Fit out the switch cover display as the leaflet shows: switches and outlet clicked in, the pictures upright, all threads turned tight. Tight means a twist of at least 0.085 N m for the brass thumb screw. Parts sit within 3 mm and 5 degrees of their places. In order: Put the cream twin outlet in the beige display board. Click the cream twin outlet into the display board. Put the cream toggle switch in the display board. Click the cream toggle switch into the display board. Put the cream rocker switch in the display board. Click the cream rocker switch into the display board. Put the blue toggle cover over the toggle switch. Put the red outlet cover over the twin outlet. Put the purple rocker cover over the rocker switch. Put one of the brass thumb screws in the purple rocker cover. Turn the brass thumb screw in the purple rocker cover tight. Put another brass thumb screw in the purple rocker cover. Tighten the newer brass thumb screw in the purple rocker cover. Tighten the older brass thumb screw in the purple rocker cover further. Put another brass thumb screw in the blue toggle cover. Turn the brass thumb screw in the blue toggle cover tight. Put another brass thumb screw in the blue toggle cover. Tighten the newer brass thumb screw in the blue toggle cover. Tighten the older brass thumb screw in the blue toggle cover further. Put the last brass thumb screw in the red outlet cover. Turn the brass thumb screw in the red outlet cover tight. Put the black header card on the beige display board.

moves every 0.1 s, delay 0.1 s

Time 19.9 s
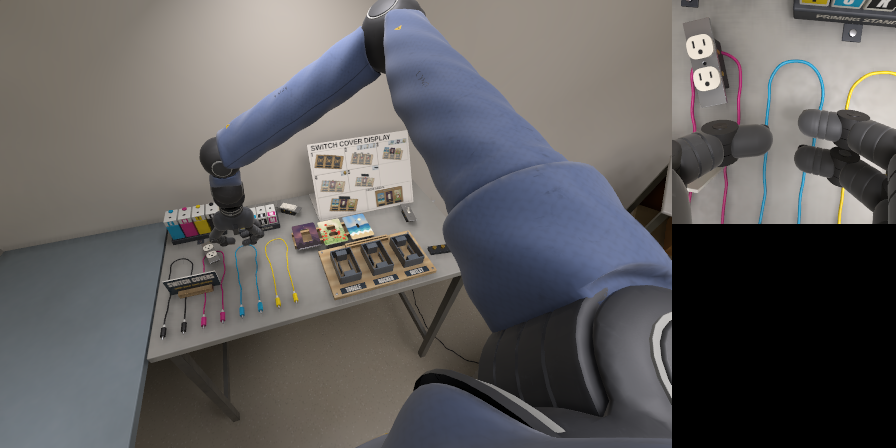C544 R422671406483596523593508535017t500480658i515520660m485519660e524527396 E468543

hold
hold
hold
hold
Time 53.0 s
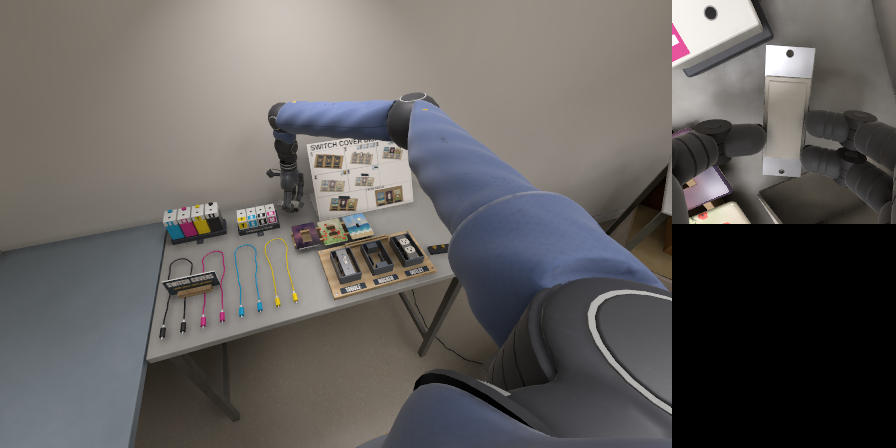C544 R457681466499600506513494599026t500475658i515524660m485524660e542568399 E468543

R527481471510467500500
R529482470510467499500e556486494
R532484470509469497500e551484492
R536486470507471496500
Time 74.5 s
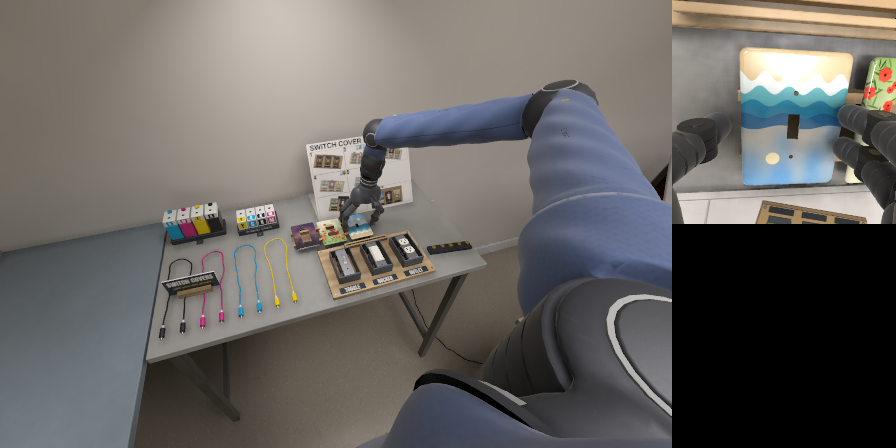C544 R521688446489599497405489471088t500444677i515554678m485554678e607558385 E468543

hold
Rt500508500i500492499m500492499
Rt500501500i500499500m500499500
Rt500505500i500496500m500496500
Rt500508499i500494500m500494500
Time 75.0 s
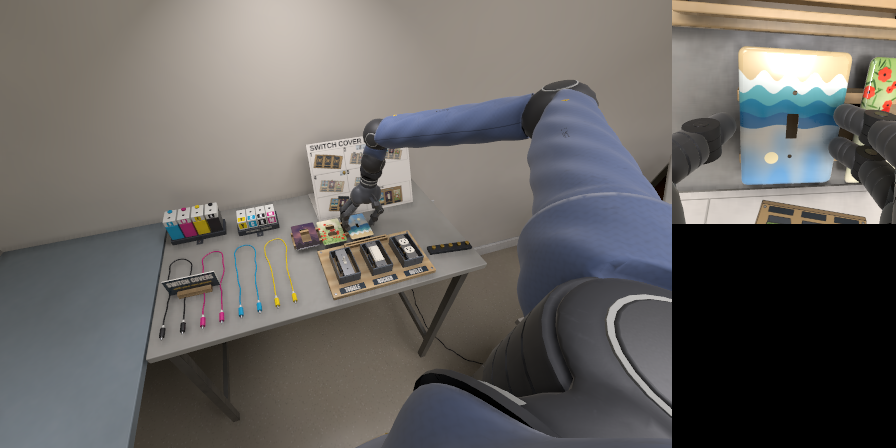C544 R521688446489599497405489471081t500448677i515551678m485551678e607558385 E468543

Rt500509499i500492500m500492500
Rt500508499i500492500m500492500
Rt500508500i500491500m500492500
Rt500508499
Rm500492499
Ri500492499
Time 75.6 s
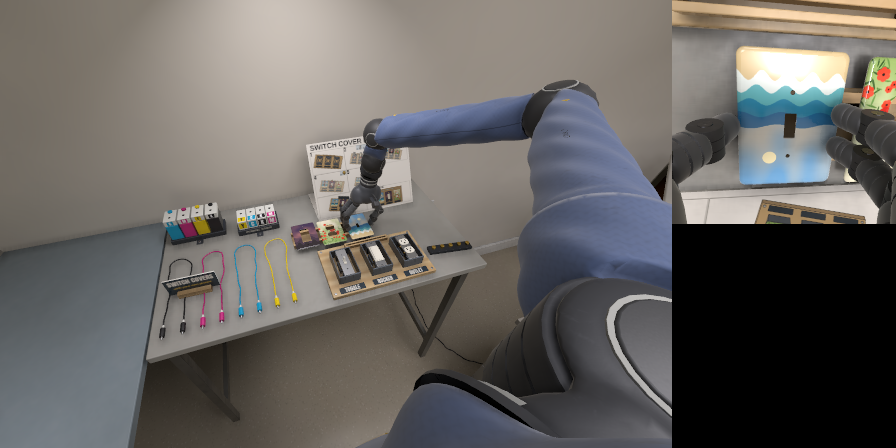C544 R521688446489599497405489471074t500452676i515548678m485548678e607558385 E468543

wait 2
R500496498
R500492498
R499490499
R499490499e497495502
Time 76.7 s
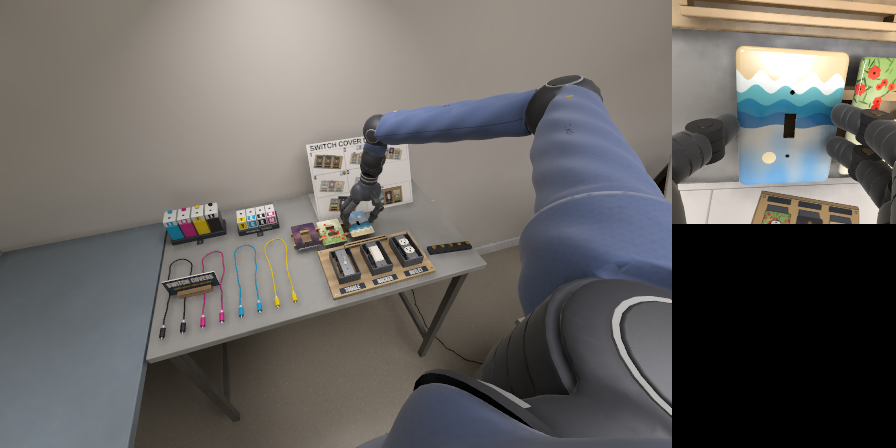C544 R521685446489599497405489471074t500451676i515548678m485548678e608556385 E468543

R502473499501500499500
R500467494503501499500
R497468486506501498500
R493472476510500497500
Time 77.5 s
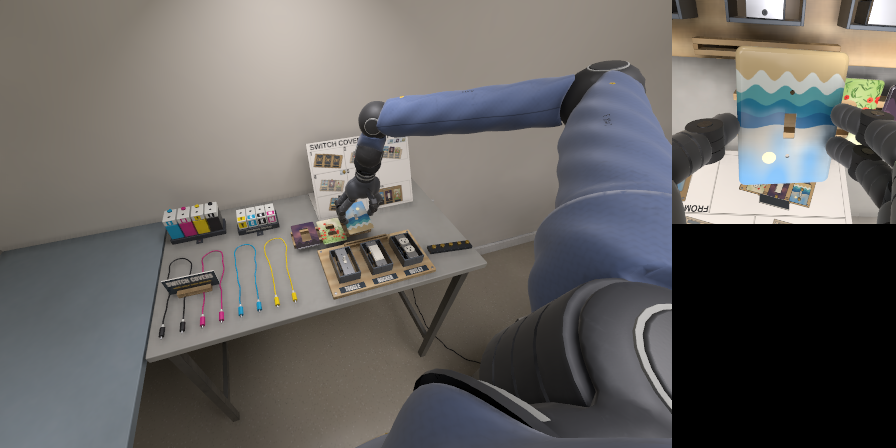C544 R517665430495598519404501471074t500451676i515548678m485548678e617548380 E468543

R482499444498499501500
R484505449491499503500e498502501
R487509456486499503500
R490509467486499503500
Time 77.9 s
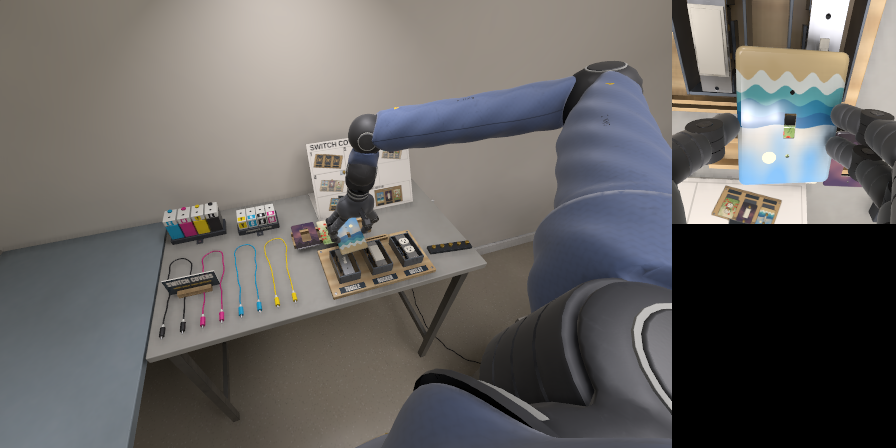C544 R510665408494599514405498470074t500451676i515548678m485548678e617549380 E468543

R493510477488499503500
R495512485491499502500
R496514490494500501500
R498509494496500501500
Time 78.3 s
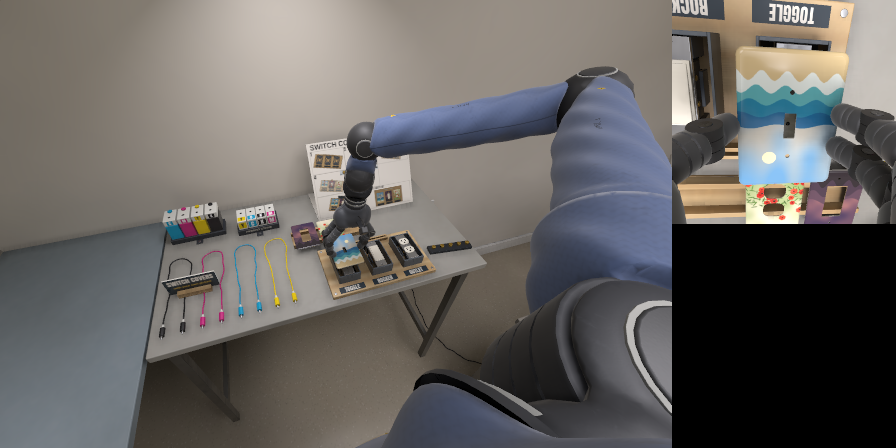C544 R507671399491600499405491470074t500451676i515548678m485548678e615551381 E468543

R499502497
hold
hold
R501503495
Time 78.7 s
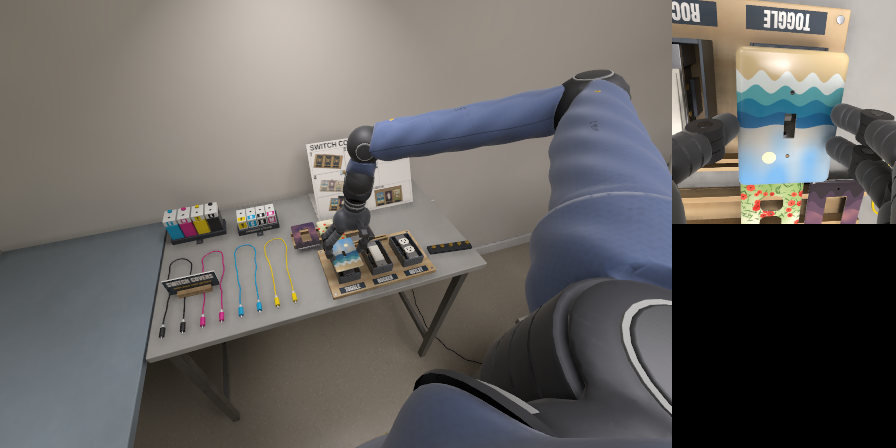C544 R507673398490599497405489470074t500451676i515548678m485548678e615552381 E468543

R502508492
R502511493
R501511496
R500509498
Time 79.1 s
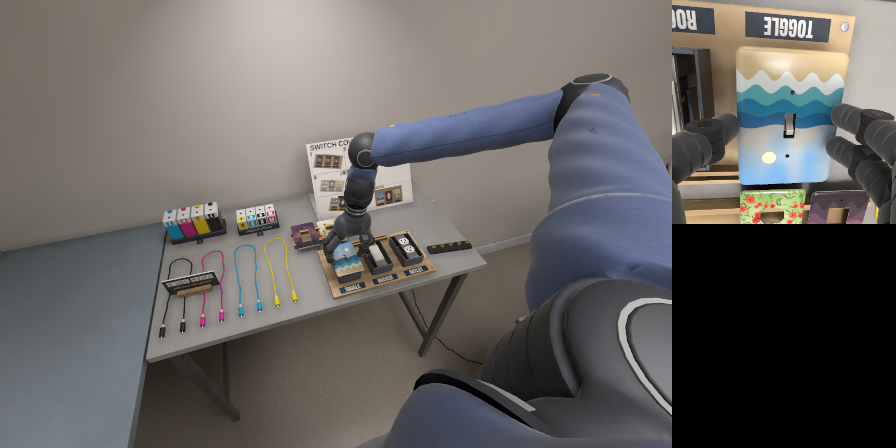C544 R507677396490599497405489470074t500451676i515548678m485548678e615554381 E468543

R499506499t500506499i500494499m500494499
Rt500502500i500498500m500498500
Rt500499500i500501500m500501500
Rt500498500i500503500m500503500
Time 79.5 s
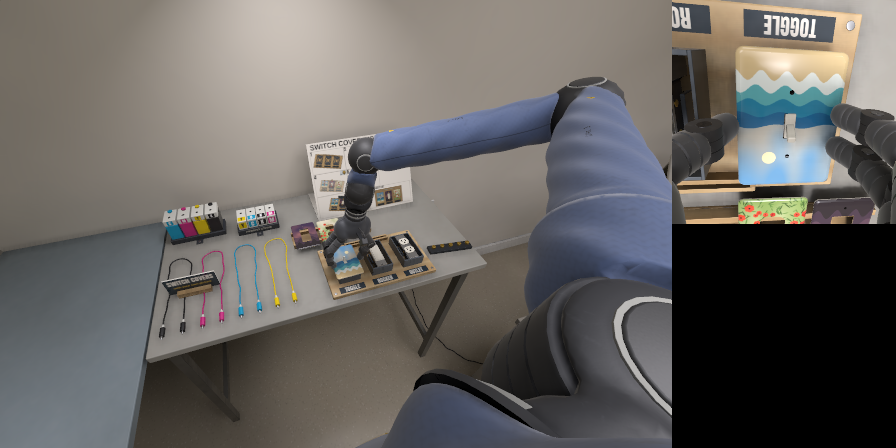C544 R507679396490599497405489470075t500451676i515548678m485548678e615555381 E468543

Rt500497500i500504500m500504500
Rt500496500i500505500m500505500
hold
hold
hold
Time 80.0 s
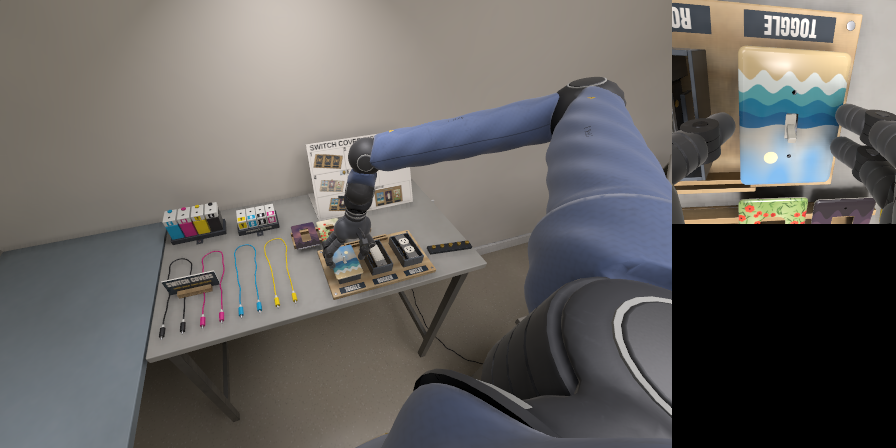C544 R507679396490599497405489470083t500447676i515553678m485553678e615555381 E468543

Rt500499500
Rm500499500
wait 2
R501488499e504493498
R501477500501500500500i500499500
R500473504503500499500t500499500
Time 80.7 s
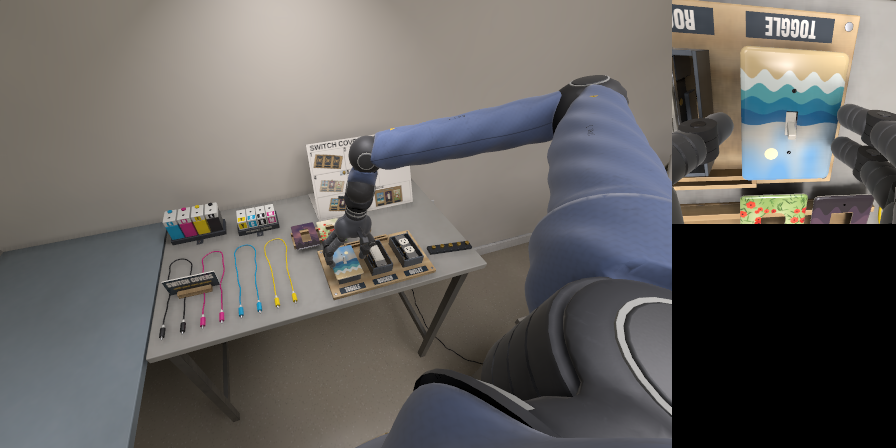C544 R508677396490599497405489470085t500446676i515554678m485553678e615555381 E468543

R498476509506500498500t500498500i500501500m500502500
R493483518510500498500
R489490527512501497500
R487495537512501497500e480495511
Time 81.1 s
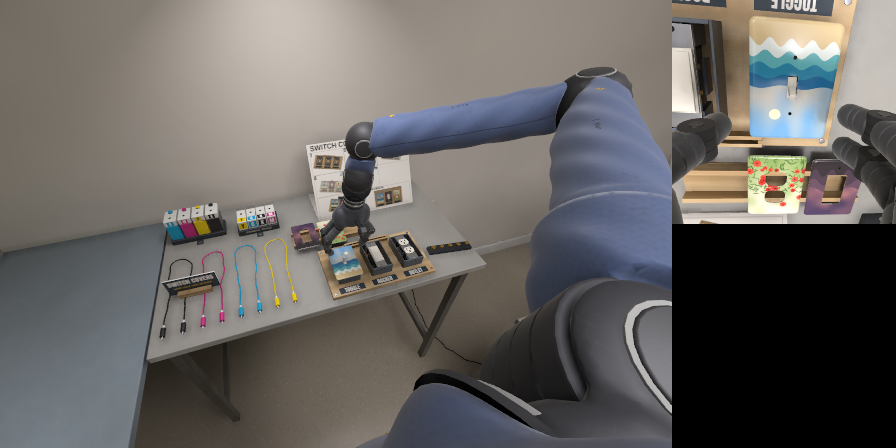C544 R506669403492599508405494469087t500444676i515554678m485554678e615551382 E468543

R486496544510501498500e478494511
R487500547504501499500
R488503546498501501500
R491509542493500502500
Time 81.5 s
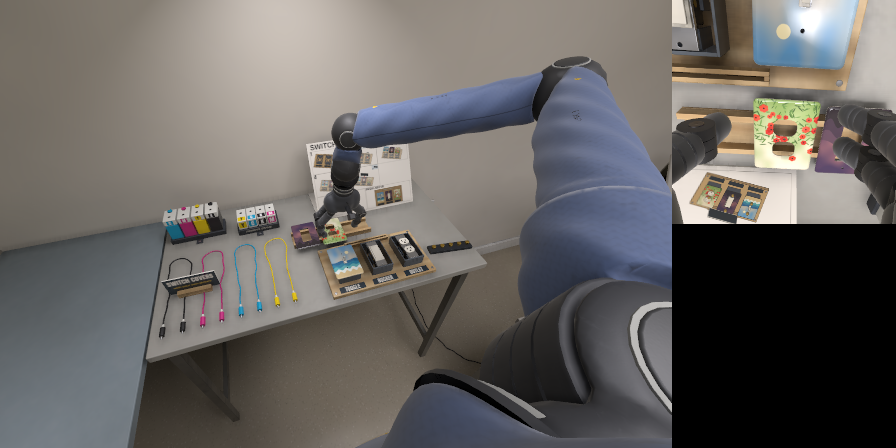C544 R501668423495598516404500471088t500444676i515554678m485555678e606548386 E468543

R492513535490500503500
R494514526490500503500
R495513519492499502500
R497514511495500502500e487507505
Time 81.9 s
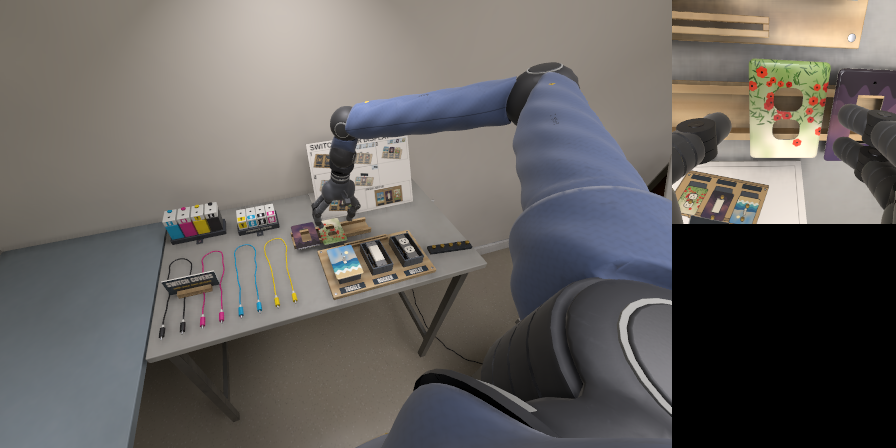C544 R498674436491600502405492471088t500444676i515554678m485555678e598552389 E468543

R497515506497500501500
R499509502
R499501500
hold
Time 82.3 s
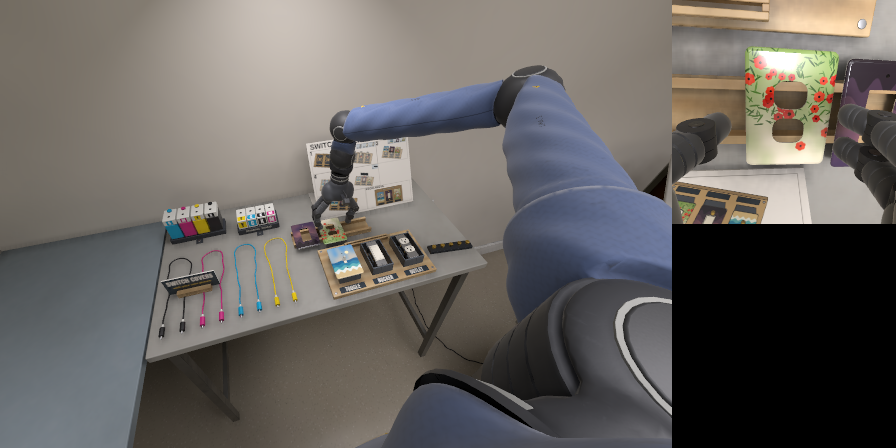C544 R497679439490599497405490471088t500444676i515554678m485555678e593553391 E468543

hold
R499505498
R499512498
R499514498500500501500
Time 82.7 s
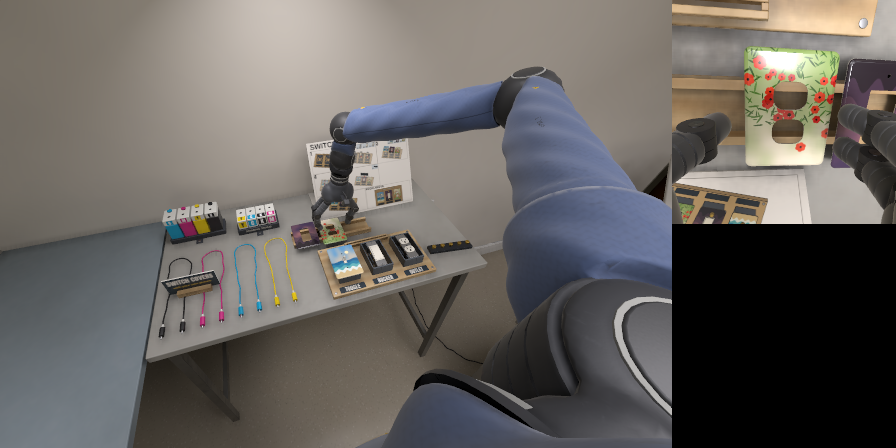C544 R497681439490599497405490471088t500444676i515554678m485555678e593554392 E468543

R499512498
R500508498
R500506498
hold
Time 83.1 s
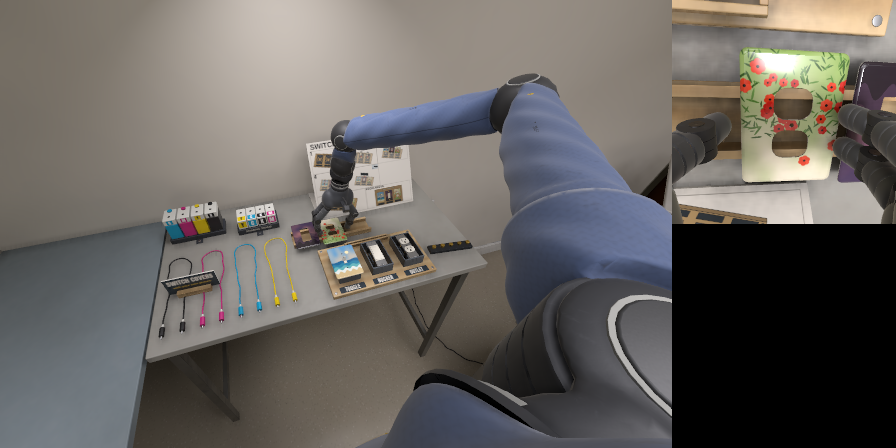C544 R496686439489599497405489471088t500444676i515554678m485555678e593557392 E468543

hold
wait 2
Rt500505500i500496500m500496500
Rt500509497i500493497m500492497
Rt500504500i500497500m500497500
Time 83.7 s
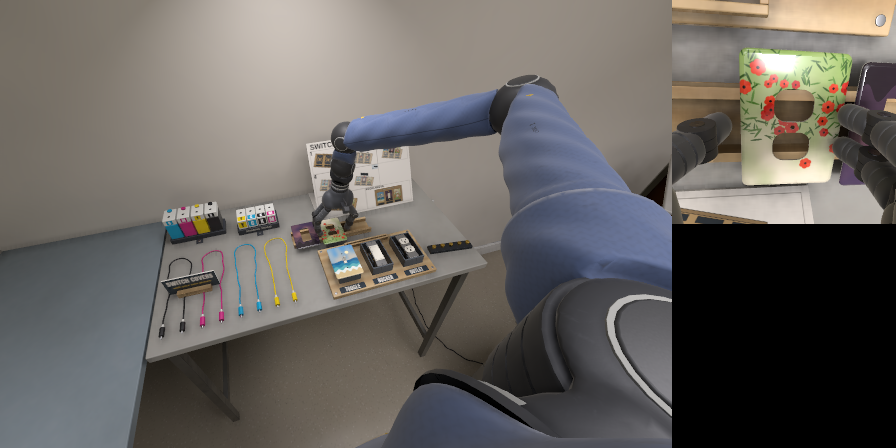C544 R496687439489599497405489471084t500446676i515553678m485553678e593557392 E468543

Rt500502501i500498501m500498501
Rt500504500i500495500m500495500
Rt500508499i500492499m500492499
Rt500510498i500491498m500491498
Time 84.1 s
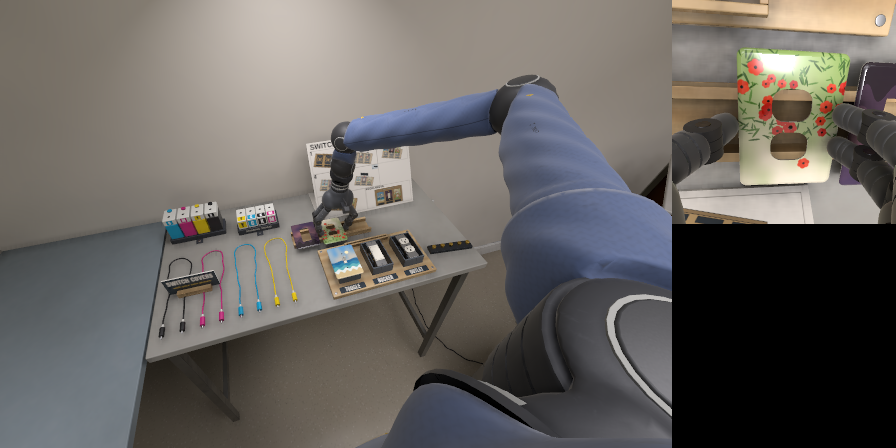C544 R496687439489599497405489471075t500451676i515548678m485548678e593557392 E468543

Rt500511498i500491498m500491498
hold
Ri500491499m500491499
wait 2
R500495499
R500492499
R499490499
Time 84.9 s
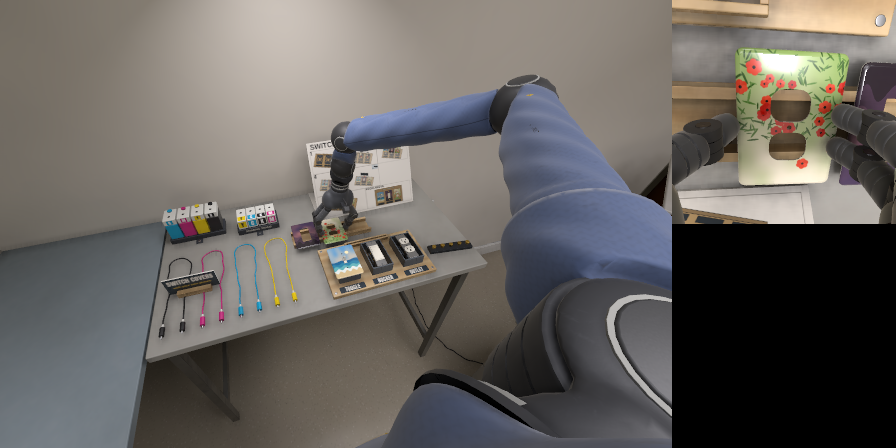C544 R497686439489599497405489471074t500451675i515548677m485548677e593557392 E468543

R499490498
hold
hold
hold
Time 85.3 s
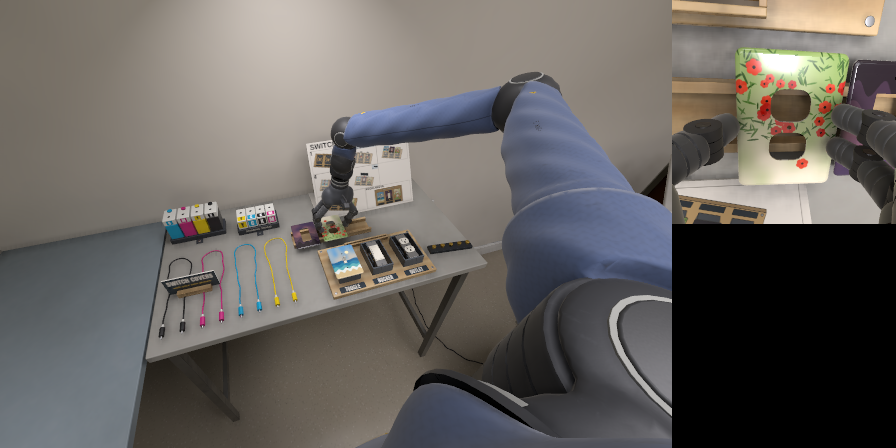C544 R496683439489599497405489471074t500451675i515548677m485548677e593556391 E468543

R500498499
R501496498
R503487498501501499500
R506478497503501499500e509489497
R513475493506500499500
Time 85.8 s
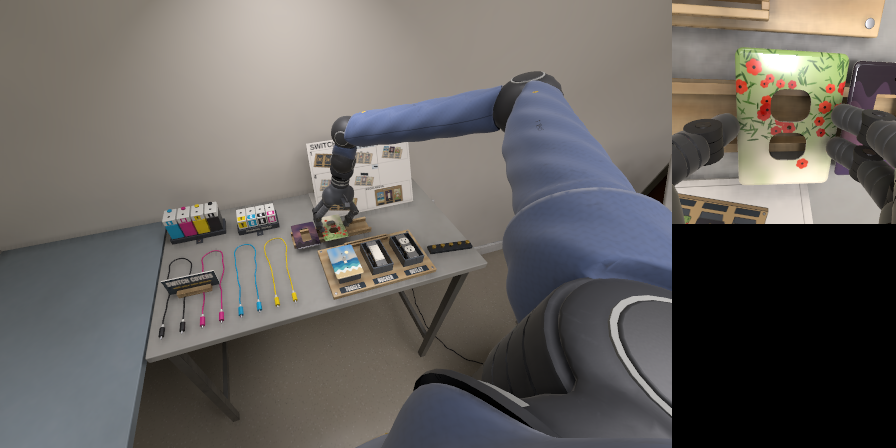C544 R497682439490599498405489472074t500451675i515548677m485548677e594555391 E468543

R521477488510500498500
R529478484514501497500
R537479481517501497500
R544482479515500497500
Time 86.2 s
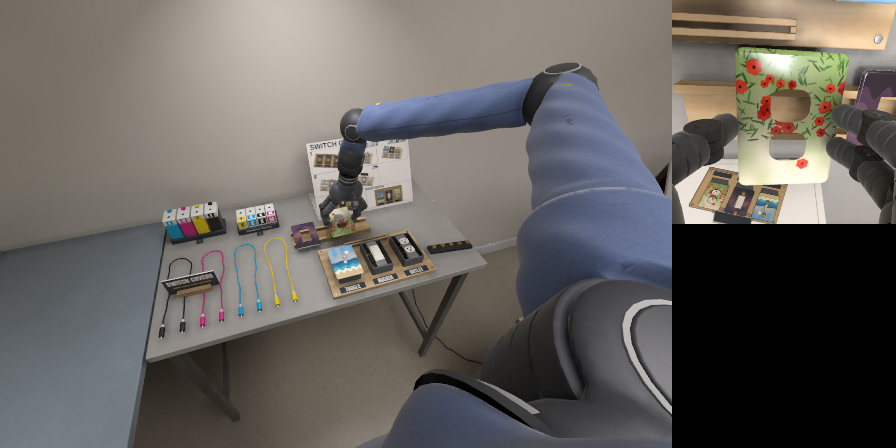C544 R506672435492599512404496471074t500451675i515548677m485548677e607551386 E468543

R550487477511500496500e548500470
R554492476506500496500
R555497476500500497500
R555501478493500499500
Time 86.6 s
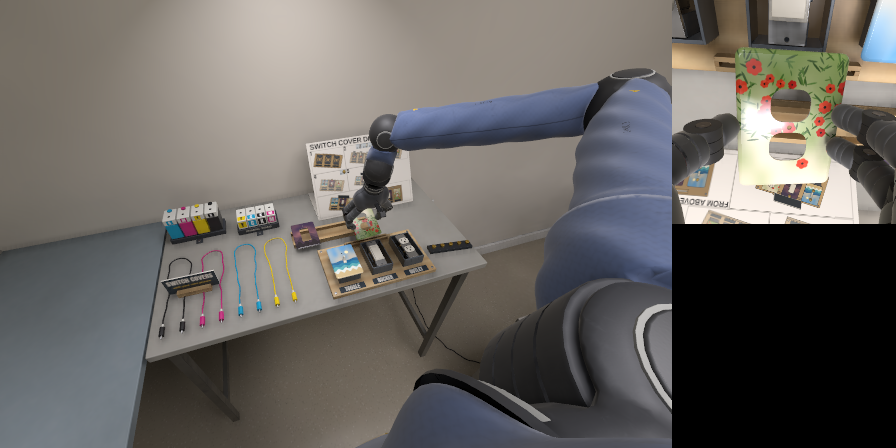C544 R527666427497595530404506471074t500451675i515548677m485548677e628551373 E468543

R552503480489500501500
R546504484486499503500
R538505486484499504500
R528505490486499504500
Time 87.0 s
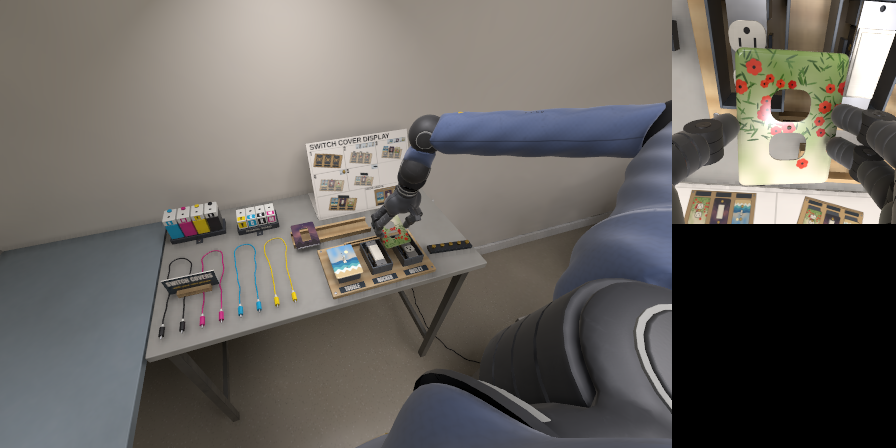C544 R549668418495599516405500470074t500451675i515548677m485548677e645555357 E468543

R519505493489499503500
R512508494492500502500
R507511496495500501500
R504508497
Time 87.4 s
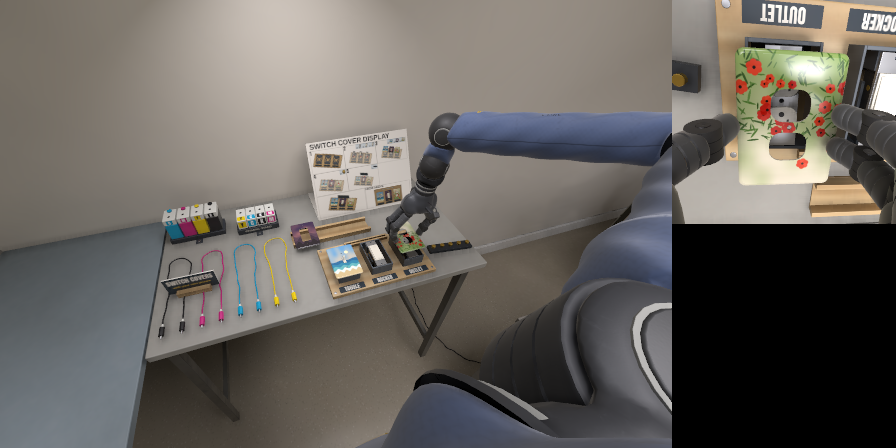C544 R558672415489599499405490470074t500451675i515548677m485548677e650556352 E468543

hold
hold
hold
hold
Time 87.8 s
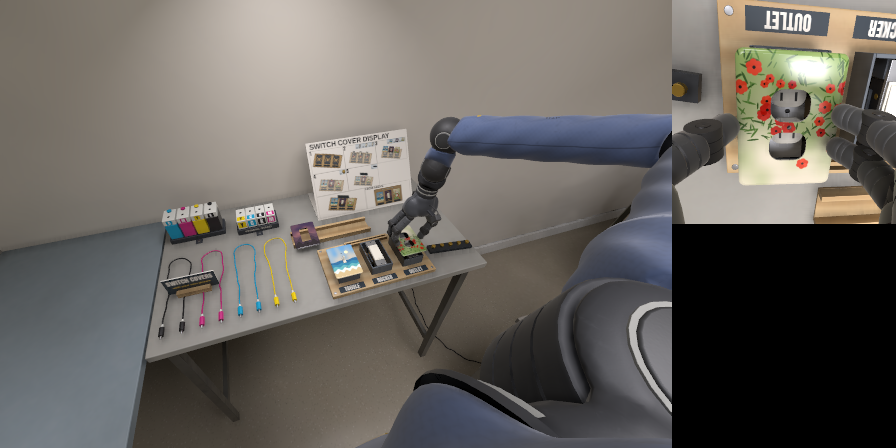C544 R560674414489599497405489470074t500451675i515548677m485548677e650557353 E468543

hold
R499498499
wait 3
R500504495500499500500
R501510492500498500500
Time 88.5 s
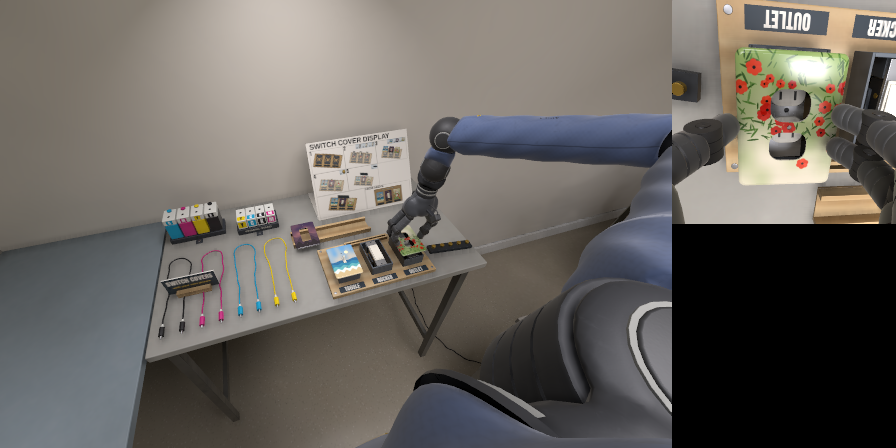C544 R559674414489599497405489470074t500451675i515548677m485548677e650557353 E468543

R501511493
R500508496t500508499i500493499m500493499
R500504498t500503500i500498500m500498500
Rt500499501i500501501m500501501
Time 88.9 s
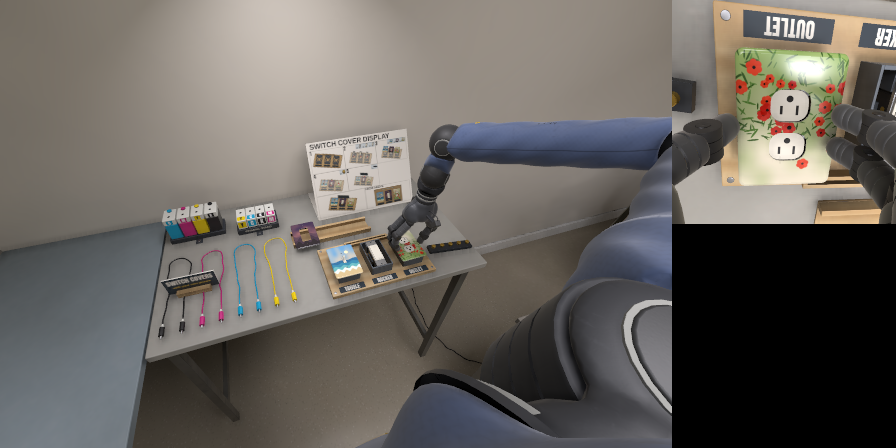C544 R560679412489599497406489468074t500451675i515548677m485548677e650557353 E468543

Rt500498501i500502501m500502501
Rt500497501i500504501m500504501
Rt500496500i500505500m500505500
Rt500496500i500506500m500506500
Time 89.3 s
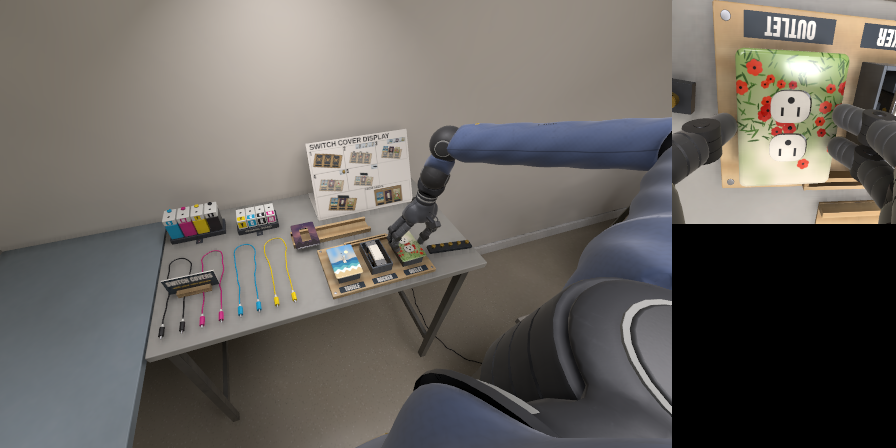C544 R560679412489599497406489468079t500449676i515550678m485550678e650557353 E468543

Ri500505500
Rm500501500
Ri500500501m500499500
Ri500498500
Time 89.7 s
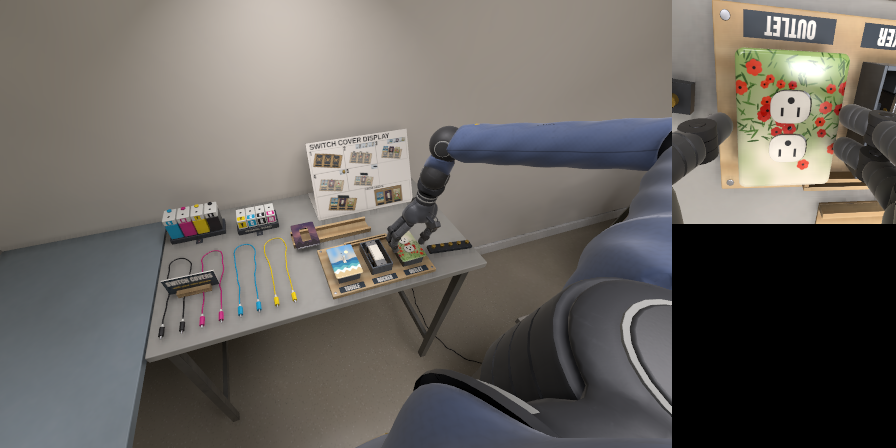C544 R560679412489599497406489468087t500446676i515555678m485555678e650557353 E468543

hold
Rm500499500
R500496499
R501486499
R502476499
R501468500
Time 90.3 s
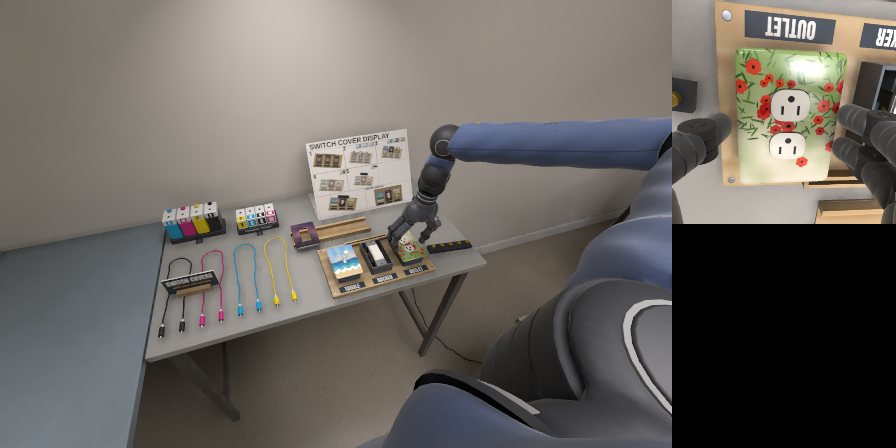C544 R560678412489599497406489468086t500445676i515553678m485554678e650557352 E468543

R499467500501502499500t500496500i500504500m500503500
R490475501504506499500t500488500i500512500m500512500e500495501
R479486502507510498500t500480500i500520500m500520500e494494507
R468493504509515498500t500478501i500524500m500525500e488495514
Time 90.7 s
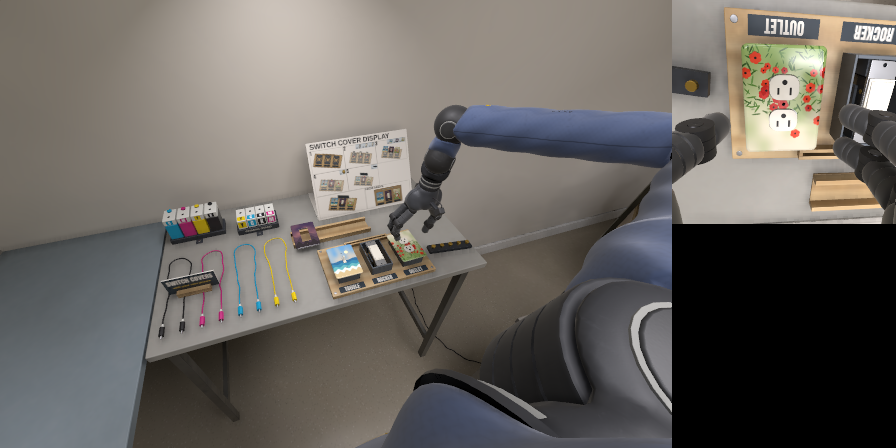C544 R559665413490599500405490472093t500441676i515557678m485557678e652556350 E468543

R460496505512519499500i500518500
R454496506513522500500t500488500
R453497506512523502500
R451497507509523505500t500497500e466491531
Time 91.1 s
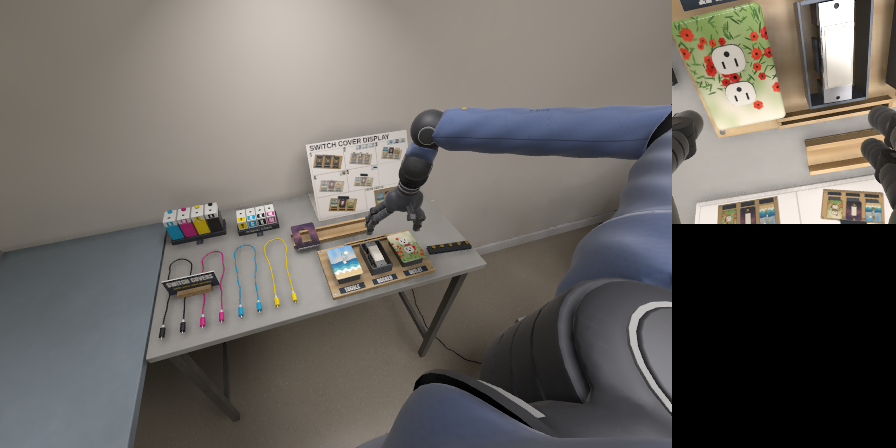C544 R543664416494598518400495498139t500419677i515581678m485581678e643555359 E468543

R450498508507523507500t500501500e462488532
R449497509505524508500e460493531
R449498508502524509500t500501500
R450499509499524510500
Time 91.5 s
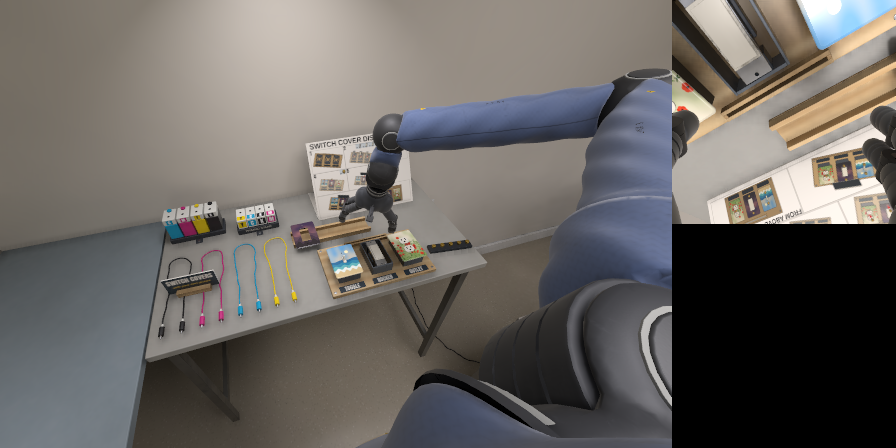C544 R522662421495595531406485532142t500417677i515582678m485581678e626549374 E468543

R450501510497523510500
R450504510494523509500
R450505511492523508500e452501524
R452509511490523505500
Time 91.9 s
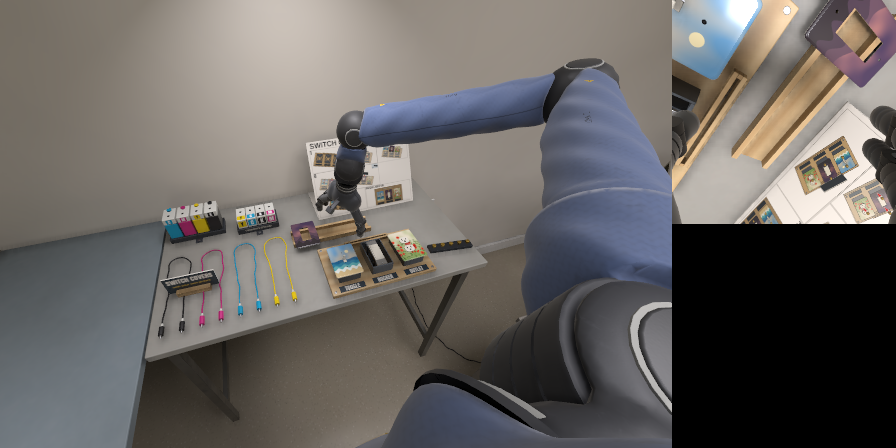C544 R500663426493596529426476563142t500417677i515582678m485581678e607549386 E468543

R454511510488522503500
R458514508487520501500
R463512508488518500500
R471510506490514499500
